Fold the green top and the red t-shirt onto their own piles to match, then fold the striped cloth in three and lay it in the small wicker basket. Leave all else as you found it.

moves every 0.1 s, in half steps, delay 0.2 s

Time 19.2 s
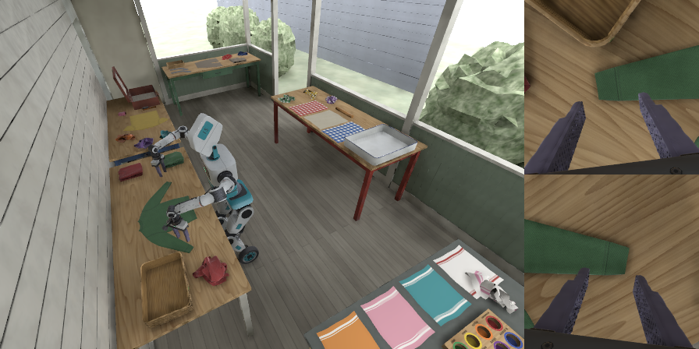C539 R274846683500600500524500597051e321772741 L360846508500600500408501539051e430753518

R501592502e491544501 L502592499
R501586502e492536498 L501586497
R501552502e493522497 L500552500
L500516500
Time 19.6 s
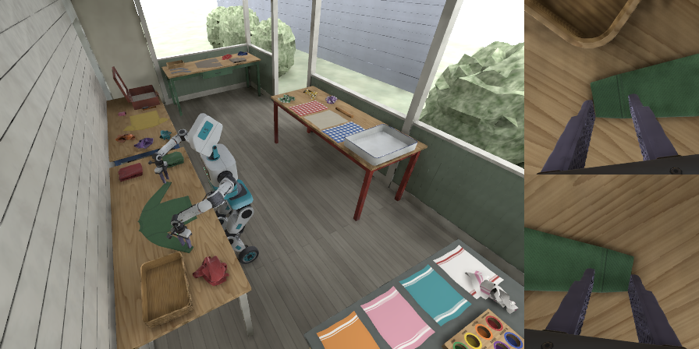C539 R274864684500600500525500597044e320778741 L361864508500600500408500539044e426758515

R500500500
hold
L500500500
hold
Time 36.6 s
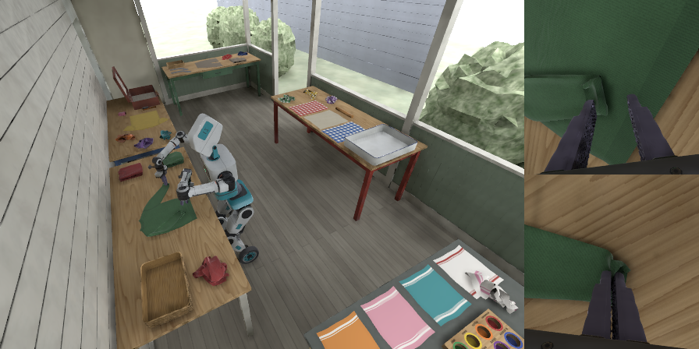C539 R273867679499600502517498599004e317780736 L334856605477591464548542577044e363783557

R515452479506472506500 L488474442510476505500
R518450472508472505500 L486476438511476507500
R522454468507472503500 L486476438511476507500
R526456463507472503500 L486476438511474507500
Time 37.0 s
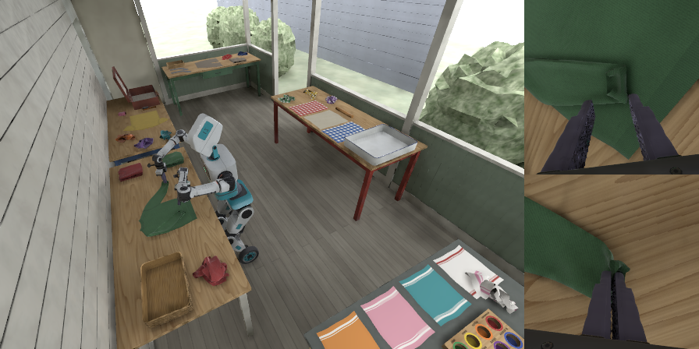C539 R276857676494600506499494600004e317776736 L332848596479592468535538585044e368776549

R531460455507472503500 L486476438511474507500
R535464450508472505500 L486476438511476507500
R538466446508472505500e489470462 L486478438512476504500
R539470445505472504500e490468457 L487476440512476504500
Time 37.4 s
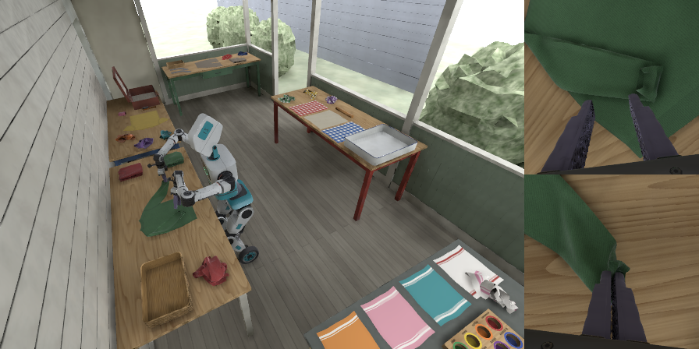C539 R282848667490599509478489597004e315772731 L329843583480594472517531594044e376776537

R542476442505472504500 L485476441511476507500
R544480438507472503500 L484476439511476507500
R545484435507472503500 L484476439511474507500
R546488434507472503500 L486476438511474507500
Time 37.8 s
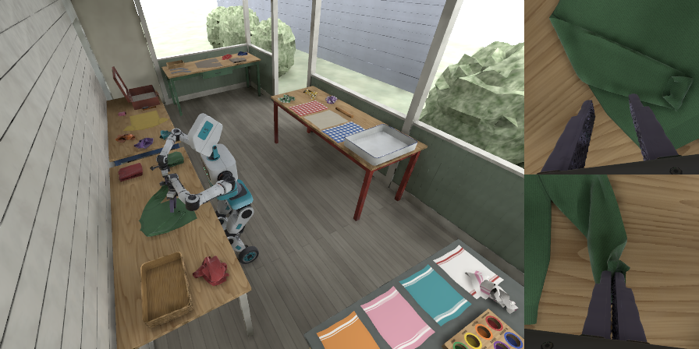C539 R290842654484598511459483590004e313765722 L326837570480595478498522597044e385776528

R546494434505472504500e493476431 L487476440511476507500e536494478
R545498432505472504500 L486476438511476507500
R545504435505472504500 L484476439511476507500
R545510435507472503500 L484476439511476507500
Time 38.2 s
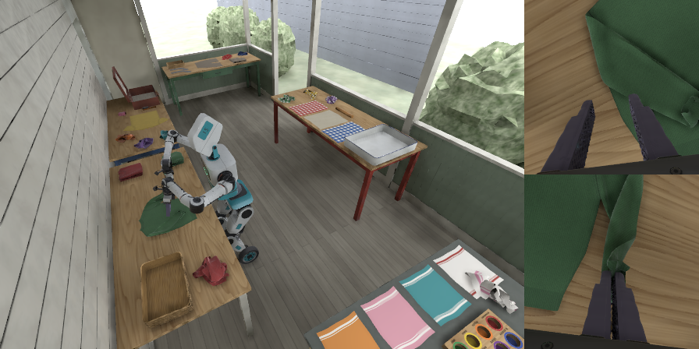C539 R301839638477597512440476576004e310759703 L322831555479596484476511596044e395776521

R543512436505472504500 L484476439510476505500
R541516440506472506500 L485474441510476505500
R538524444506472506500 L490482457508482505500
R536528445505472504500e513504429
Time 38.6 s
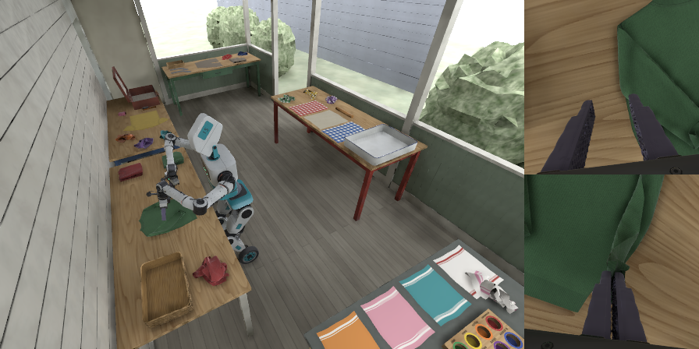C539 R310842626472595512428471563004e310759690 L319827543478597488461503592044e399776518

R534530449505472504500
R531534455505472504500
R525538461507472503500
R523542465507472503500 L500500500
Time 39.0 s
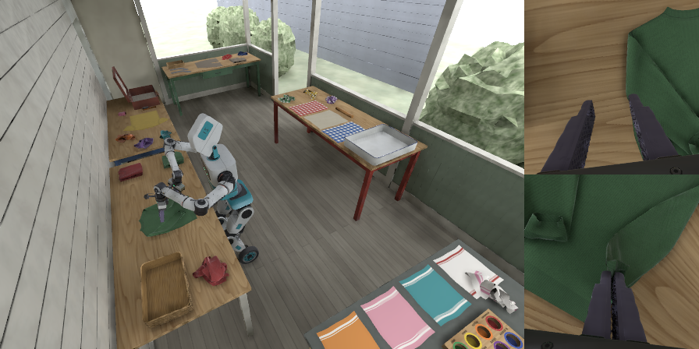C539 R317848614466594510418466545004e312760675 L318825540477597489456500590044e401776517

R519544470506472506500
R516546476506472506500
R510548482505472504500
R505550490505472504500
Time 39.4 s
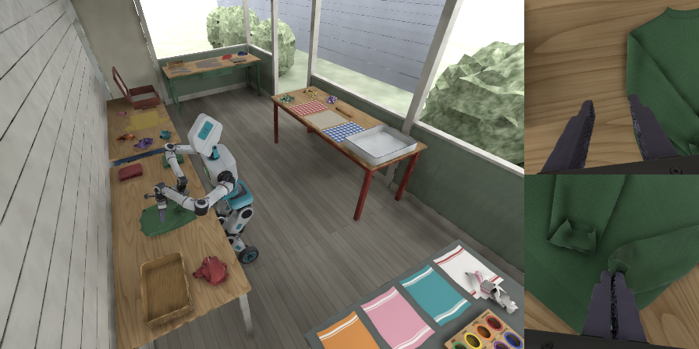C539 R322858607461592507411460523004e315765661 L318825540477597489456500590044e401776518

R501534494504480502500
hold
hold
hold
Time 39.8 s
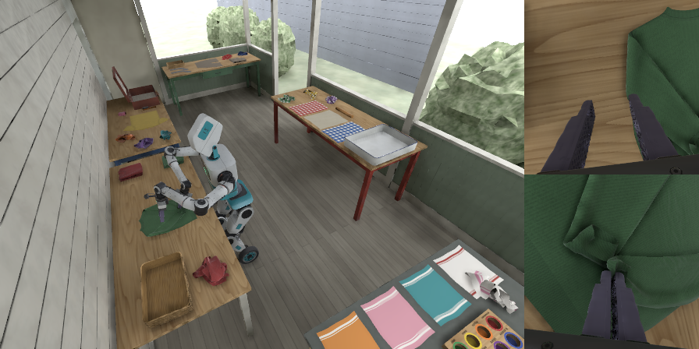C539 R323866605458591504410458509004e316769658 L318825540477597489456500590044e401776518

R500500500
R500500500500500500510
R500500500500500500507
hold
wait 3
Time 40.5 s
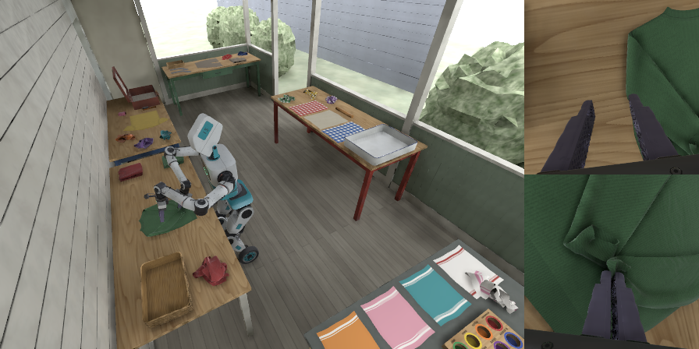C539 R323866605459591504410458509010e316769658 L318825540477597489456500590044e401776518

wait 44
R500500500500500500510
hold
hold
hold
hold
hold
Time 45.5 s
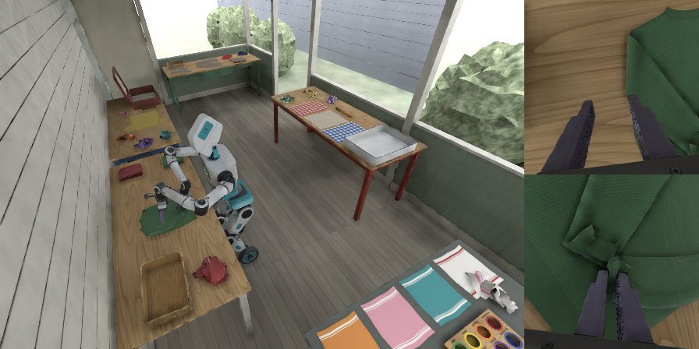C539 R323866605459591504410458509020e316769658 L318825540477597489456500590044e401776518

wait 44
R500500500500500500510
hold
hold
hold
hold
hold
hold
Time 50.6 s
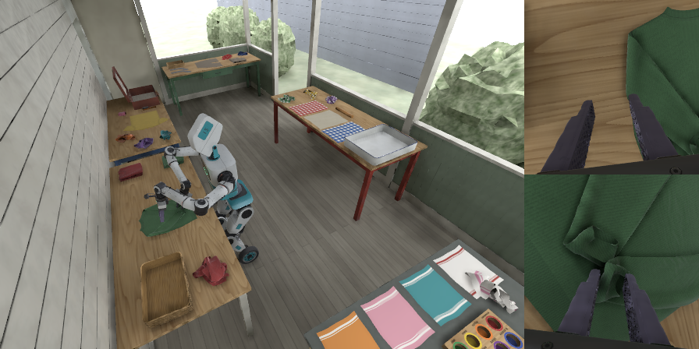C539 R323866605459591504410458509031e316769658 L318825540477597489456500590044e401776518

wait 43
R504500500
R516500499
R529498498
R536498497
R536498497
R533498496
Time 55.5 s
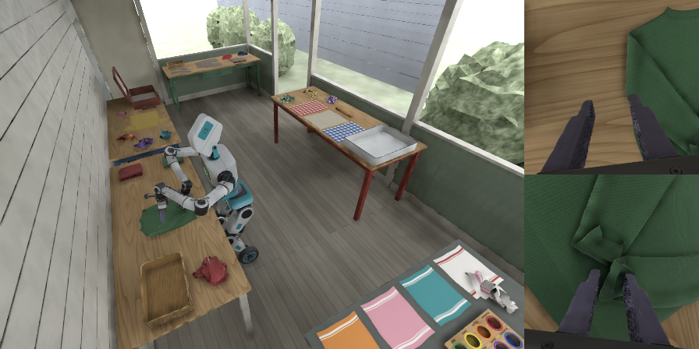C539 R326865605458591504410458509031e316769657 L318825540477597489456500590044e401776518

R531490497500500500505
R521466499
R511444498500500500510
R504436500
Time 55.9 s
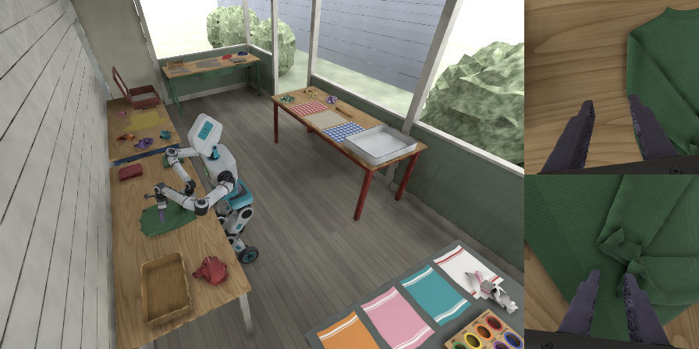C539 R334863604458591504410458509031e319767653 L318825540477597489456500590044e401776518

R503438501499504498500
R499450506495516496500
R494464509490526492500
R490470511488532491500
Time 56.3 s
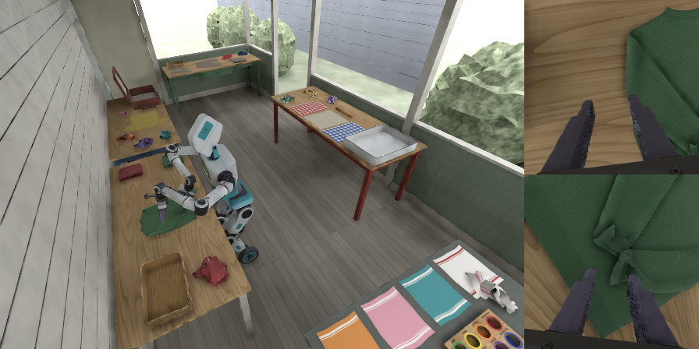C539 R335851604459591504410458510041e320762656 L318825540477597489456500590044e401776518

R490470511488532491500e489484535
R494468509489532490500e490484534
R494468509489532490500e490488534
R492468510488532491500
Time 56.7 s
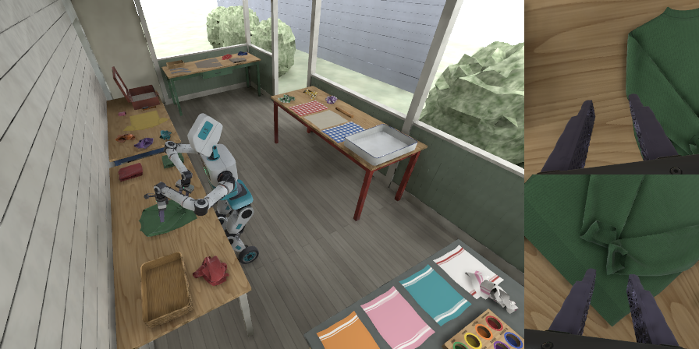C539 R334844606465594504412466533041e317759663 L318825540477597489456500590044e401776517

R492468510488532491500
R492468510488532488500
R491468508488532488503
R491470508488530491500
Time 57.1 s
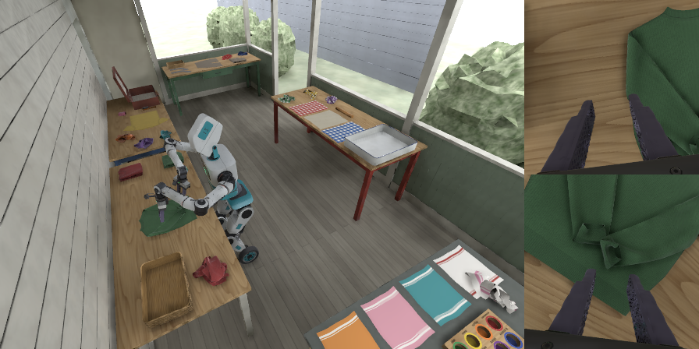C539 R332837608473596503421476556041e315756671 L318825540477597489456500590044e401776517

R493468507488530491500
R494468509489532490500
R491468508489532490500
R491468508488532491500
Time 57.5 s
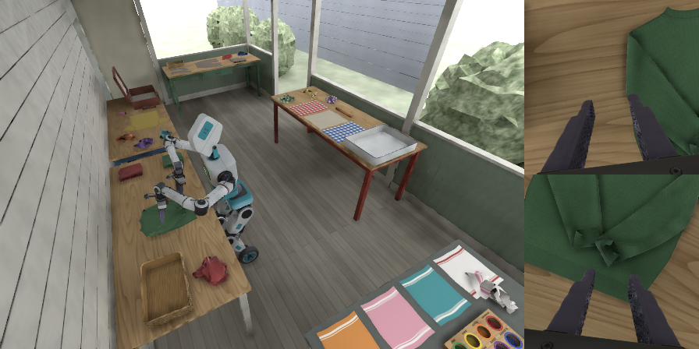C539 R330829610482598498437490577044e313755681 L318825540477597489456500590044e401776517

R493472507490528492500
R496484505494516494500
Re502492508
hold
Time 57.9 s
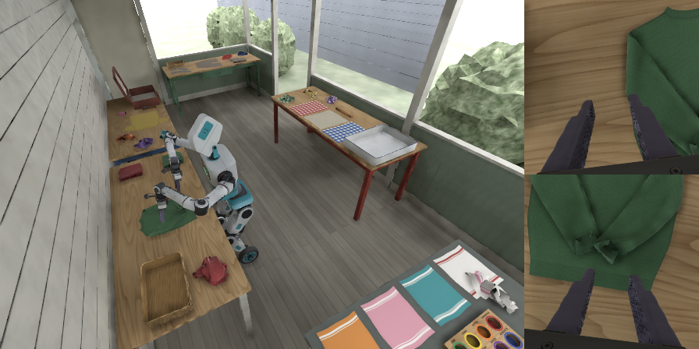C539 R329823612487599494454499589044e313754686 L318825540477597489456500590044e401776517

hold
hold
hold
R499502498
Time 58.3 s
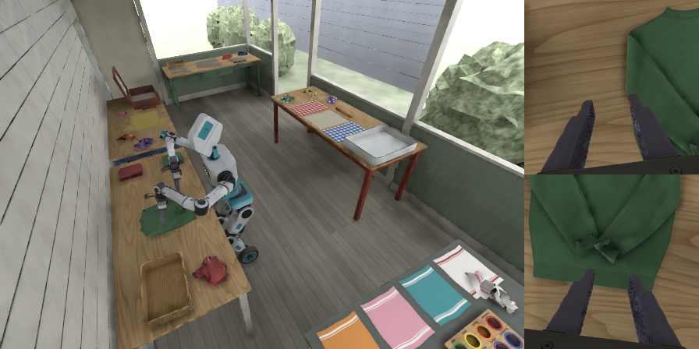C539 R329822612488599493456501590044e313753687 L318825540477597489456500590044e401776517

hold
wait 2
R522526475503500498500 L471522499499500510497
R544554449505500497497 L443546500499498517500
R551566438507500496500 L434560496498498520500
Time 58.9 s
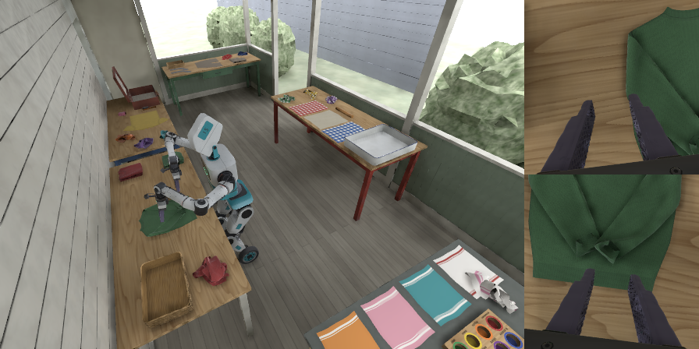C539 R328823611488599493456501590044e313753687 L318825540477597489456500590044e401776517

R552562440506500494500 L432556497496500521500e486526504
R552562440506500494500 L433554499496500521495
R552562440504500495496 L433554499496500521495
R552564440504500495500 L433556499498498520500
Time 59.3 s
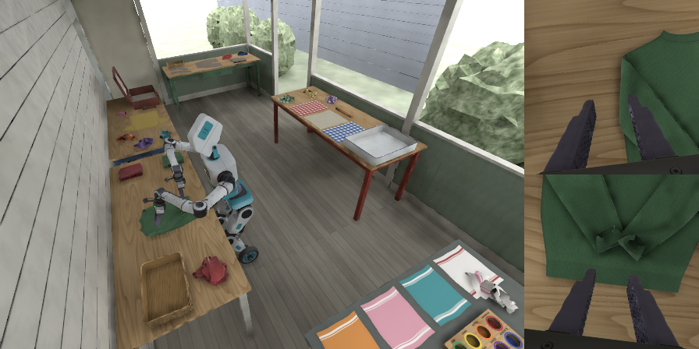C539 R339835600491600499456497590041e315758669 L305836539465593487455495589041e397782518

R552562440504500495500 L433554499496498521500
R552562440506500494500 L433554499497500523500
R547562443505500497500e545538432 L438554498498500520500
R530558465502500499500 L461554498498500513500
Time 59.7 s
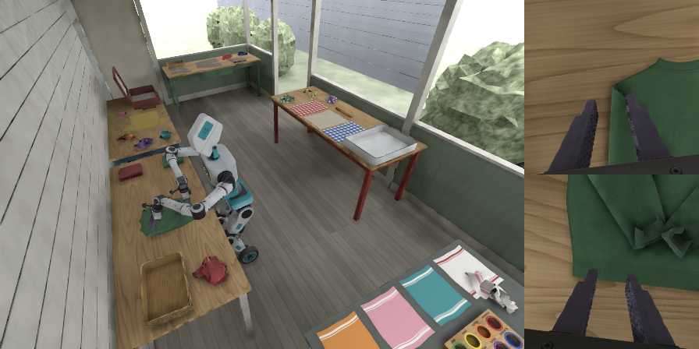C539 R351851585495600504456494590037e324769646 L289849539450585484455490589036e391792521

R510554489499500498497 L487552501499500506497e494522506
R498554501 L498552501
R498550501 L500548500
R500532500 L502530499
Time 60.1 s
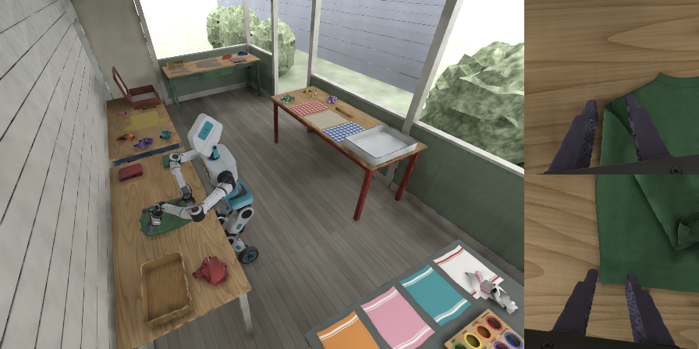C539 R357863579497600506456493589037e328776639 L282861539444581484456488589036e389798523

L500510500
R500500500
hold
hold
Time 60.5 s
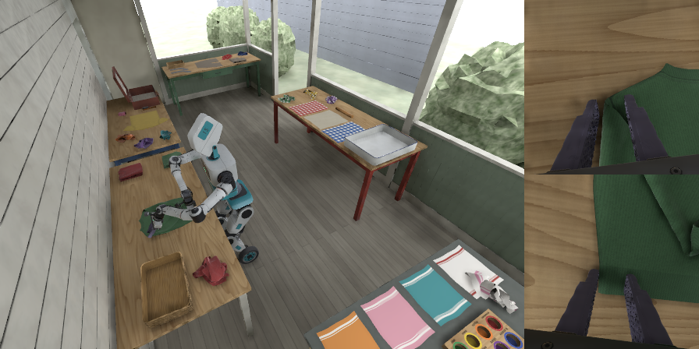C539 R357869579497600506456493590034e328778639 L282866539444581484456488589033e389800524

hold
hold
hold
L500498500
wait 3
R500506500 L503508501
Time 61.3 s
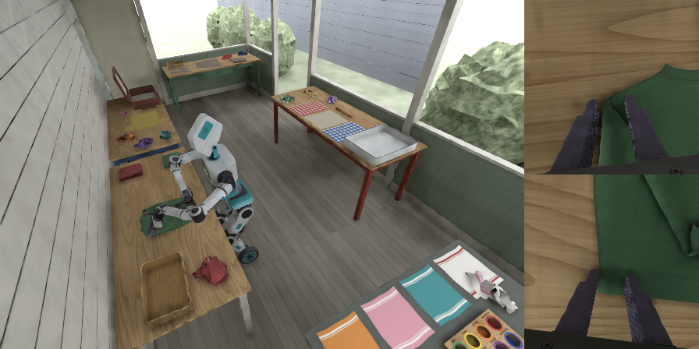C539 R357869579497600506456493590034e328778639 L282866539444581484456488589033e389800524

R500512500 L507514503
R500514500 L507518503
R502512499 L507518503
R503508501 L504512502
hold
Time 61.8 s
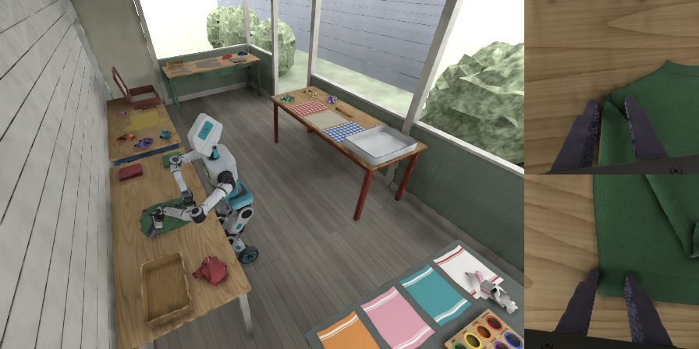C539 R356871579497600506456493590034e328779639 L283868539444581484456488589033e390801523

hold
R501508502502500499493 L501506502502500499495
R500508504502500499490 L500506504502500499489
R499508506 L499506506
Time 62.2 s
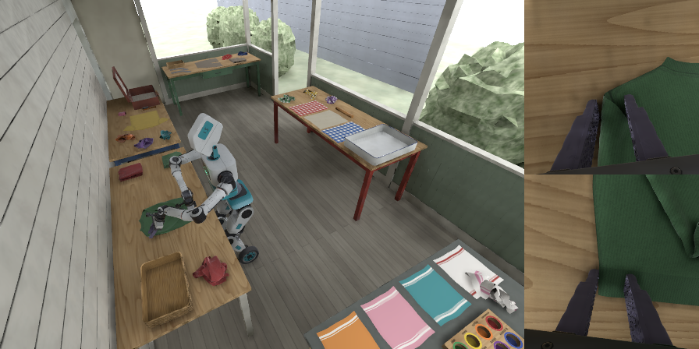C539 R356871579497600506456494590033e328779639 L283869539443581483456488589034e390801523

R497508507500498500490 L498506508502500499489
R496508509502498499490 L495506510
R497506507503500501496 L495504510502500499491
R497506507 L495504510503500501491
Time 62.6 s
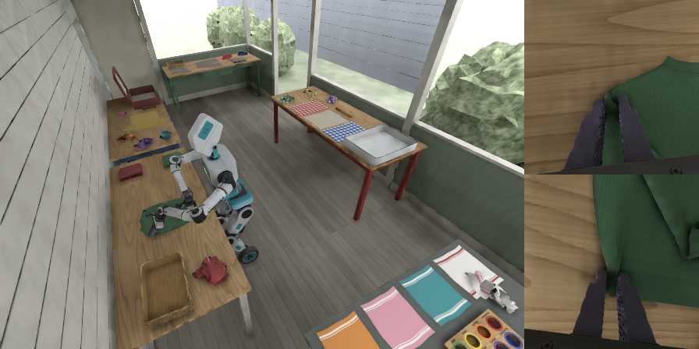C539 R356871579497600505455494589014e327779639 L283869540444581483456488589018e390801524

R497508507500500500497 L498504504500500500497
R495508508 L498504504
R497508507 L496504505
R497508507 L498504504
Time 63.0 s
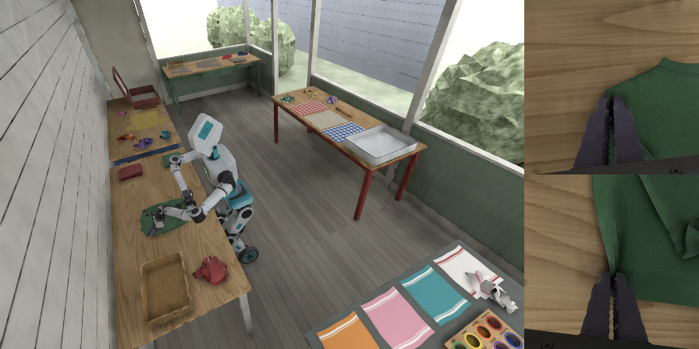C539 R356871580497600505456494589005e326779640 L282870541444581483456488589007e389802525

R497508507 L499504503
R497508507 L499504503
hold
hold
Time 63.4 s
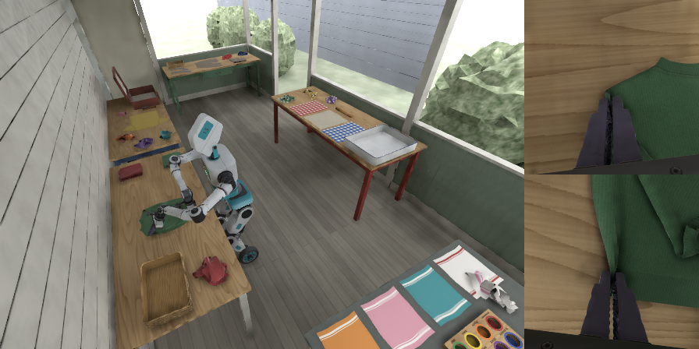C539 R356871581497600505456494589005e326779641 L282870542444581483456488589004e388802525

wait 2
R500496507496500498500 L497490502495500496500
R499486510492500495500 L494476506490500495500
R496478512489500493495 L490468511487500494500
R495474515487500494500 L490470518486500492500e470474523
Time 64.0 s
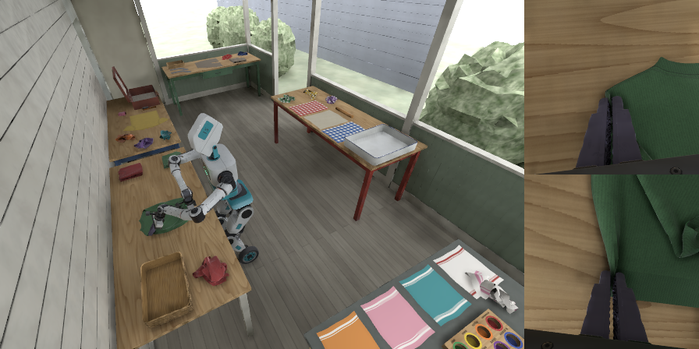C539 R356870582498600503456496589005e324778643 L282868542445581481456491589004e386800526

R492476517487500494500 L488472522486500492500e466474528
R489480521489500493500 L487474524486500492500e463478532
R489484523489500493500 L486480527486500492500e460486538
R488488526489500493500 L484484531484500493500e459488544
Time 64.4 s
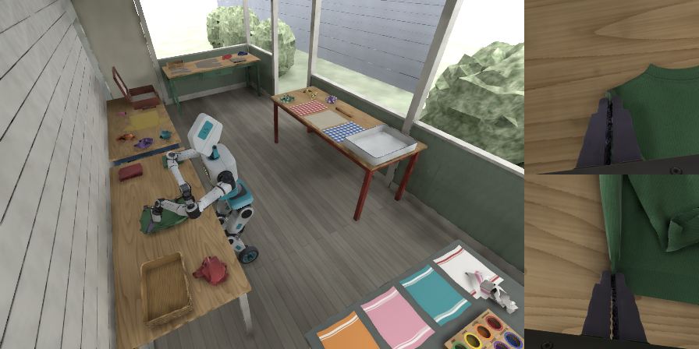C539 R354866584502600495456505589004e319775650 L280862546449582474456501590004e381796530

R488492526489500493500 L483490534485500495500e463490544
R488498526489500493500 L485496533487500494500e464494545
R487502524489500493500 L485500528486500492500
R489508523489500493500 L486506527486500492500
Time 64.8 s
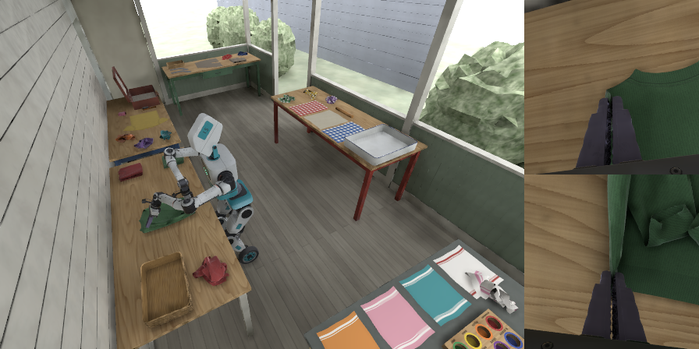C539 R352863590507599486456516588004e312774662 L276859553453581465456513589004e373793539

R490514518487500494500 L487514524487500494500
R492518514487500494500 L491520520485500495500
R495520510489500493500 L494522513485500495500
R497520507490500495500 L495522508487500494500
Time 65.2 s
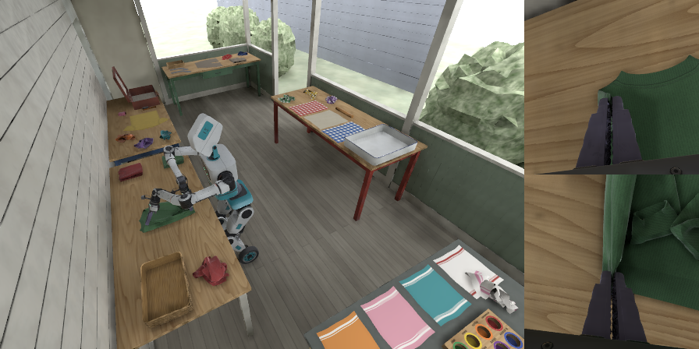C539 R349864595511597476457526586004e307776673 L273860558457580457457524587004e366794550

R498514504493500497500 L498516504492500495500
hold
R500500500
hold
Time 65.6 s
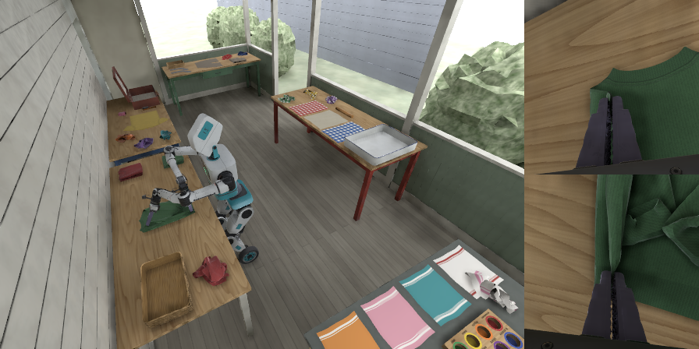C539 R348868596515594469458534584004e305781680 L272864561461577450458534584004e362797558

hold
R500500500507500503510 L500500500507500503510
R500500500514500508509 L500502500513500506508
R502502499518500510500 L501502497516500507500
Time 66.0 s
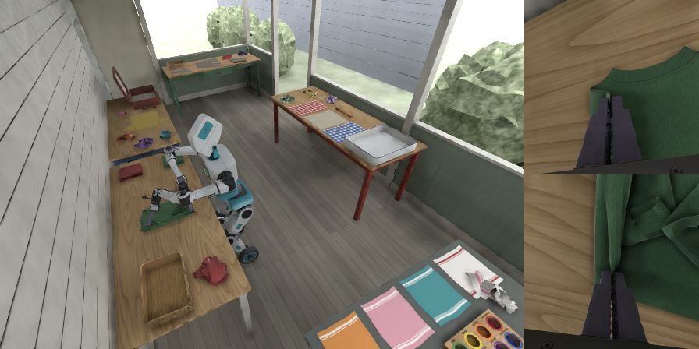C539 R348868596515594470458533584004e306780679 L272864561460577450458533585004e363796556

R502502499517500508515 L502502499516500507514
R500500500517500508500 L500502500514500508500
R500500500517500508511e519480455 L500502500514500508512
R500500500518500510500 L502502499517500508500
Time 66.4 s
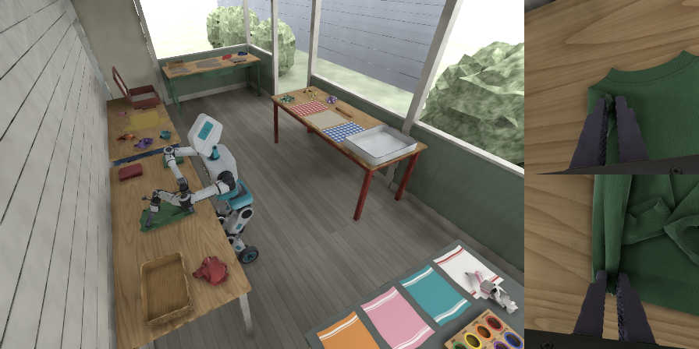C539 R349869596510598481457521587013e308778671 L272865560457580458457522587012e365797551

R498500501517500508500 L500500500516500507500
R495500508510500505500 L495500508509500504500
R492500517 L492500517
R489502521 L490502522
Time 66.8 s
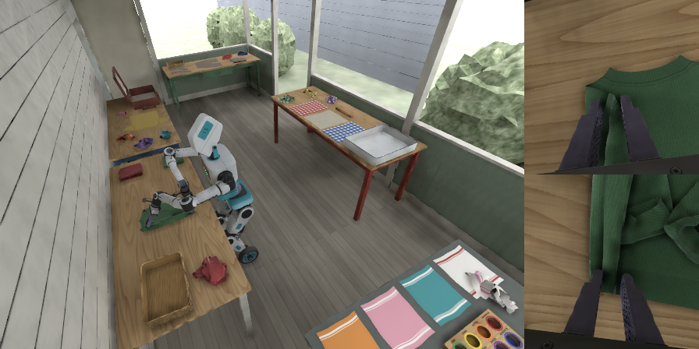C539 R349868596503600494456507589024e312775662 L273865560452582467456510589024e369798545

R491502520 L491502520e486498520
R491500520 L490500518e488494519
R491500520 L490498518
R491500520 L491502520
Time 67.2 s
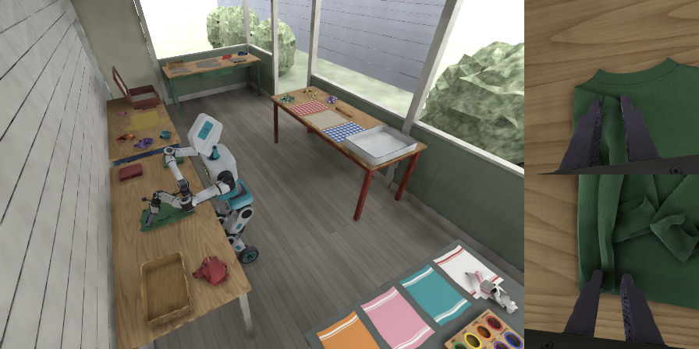C539 R347869600502600495456505589024e311774665 L271865564452582468456509589024e367798548

R490496518500500500503 L491500520500500500503
R493478511 L495478510
R498458504500500500506 L498456504500500500506
R502448499 L500446500
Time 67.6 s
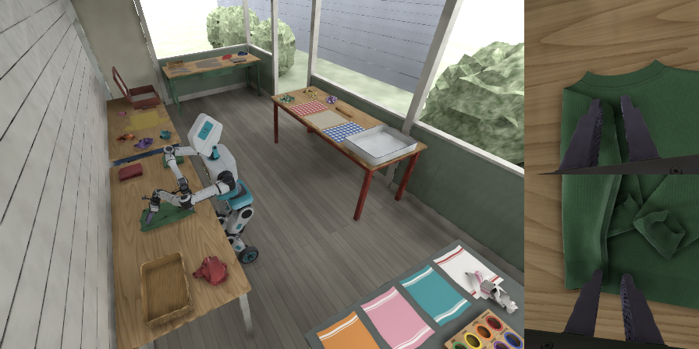C539 R345868604502600495456506589024e309773669 L269865568452582468456509589024e365798552

R496448505 L505446497500500500507
R479454531500500504500 L529452489504500495500
R464458560500500507500 L552458482510500489500
R456460574498502508500e495468588 L564462475512500485500e533468447
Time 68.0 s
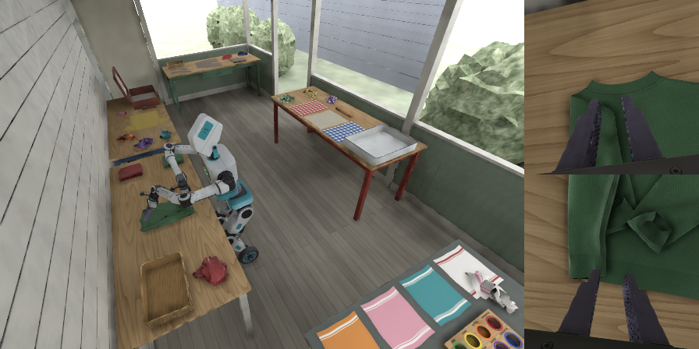C539 R344858605502600495456506589030e310768673 L269855568452582468456509589031e365793551

R454460578499500510503e501468593 L567462475514500484500
R453460576499500510500e505476593 L569462474513498483500
R454460575501500509500 L567462475513498483503
R453460576501500509500 L567462475512500485500
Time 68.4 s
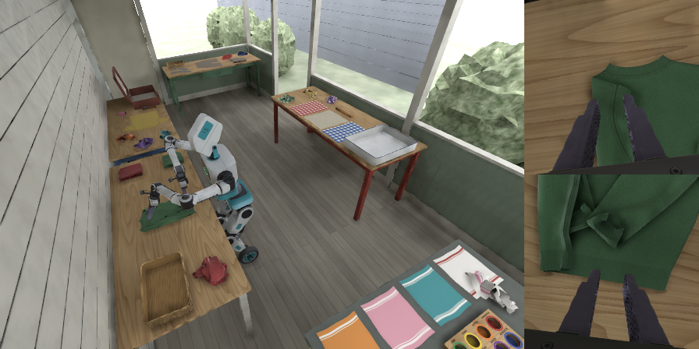C539 R334848622495600493455504589030e309761696 L283845563460589476456504590031e374786537

R454460575499500510500 L568462477512500485500
R454460575499500510500 L568460477513498483500
R450462568501502509500e528504588 L567462483513498483500
R431474533501502509500e518504548 L561476514509500488500
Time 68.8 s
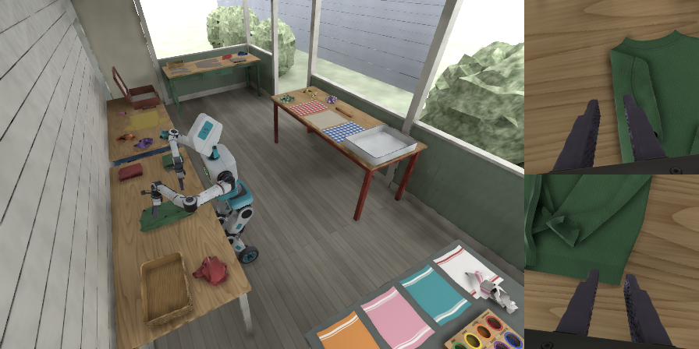C539 R324839638488599491455502589033e313761718 L298836558470594485456501590031e382782529

R412486495500500507500e502506511 L552490550505500492500
R402492478498500508500e493506493 L547498569502500492500
R400492475498500508500e491504485 L547498572502500492500
R400490475498500508500e489504478 L548496571503500493500
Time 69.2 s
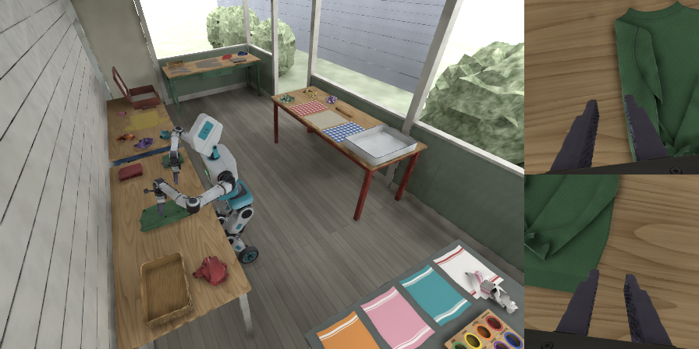C539 R311834644483598491456501590033e316762725 L309832561477597490456499590034e385781527

R400490475497500507500e489506478 L549496568503498493500
R400490475495500508500e489506478 L550496570505500492500
R401492476496500509500e489504474 L548496571505500492500
R403490475496500509500e487504468 L548496571503500493500
